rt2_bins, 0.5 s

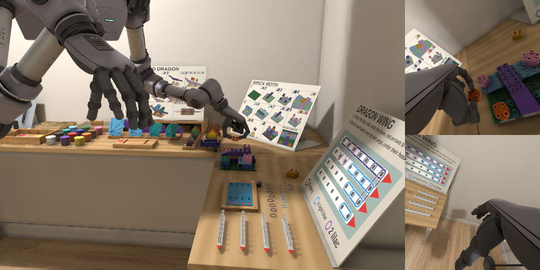R 450 -330 307, 0 0 -100, 100 0 0, 96, tips 15 -12 123, 26 105 124, 5 106 125, -16 106 122, -40 102 103. L 341 445 70, -2 -1 -100, -83 -55 2, 14, tips 14 -26 109, 23 -65 110, 5 -44 64, -12 -42 56, -27 -38 52. Base. Camera 839 -745 414, -46 85 -25, 88 48 -1

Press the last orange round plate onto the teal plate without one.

0 128 128 128 128 128 128 0 128 128 128 128 128 128 128 128 128 128 128 128 128 128 128 140 40 123 127 133 131 255 128 128 128 128 128 128 128 127 127 128 128 128 128 127 127 128 128 128
